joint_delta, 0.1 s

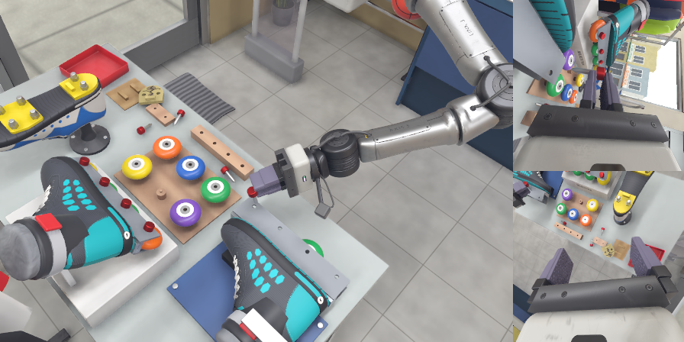R joints 68 50 -38 126 -104 88 33, 485 -192 392, 54 43 -72, 56 -82 -7, 94. L joints 57 68 -80 106 -30 -11 11, 590 323 162, 86 -46 -24, 18 -17 97, 11. Torso joints 380. Camera 988 645 865, -47 -39 -79, -69 72 6

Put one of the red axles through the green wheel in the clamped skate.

R499500500501499499500500 L403500608500503479480489
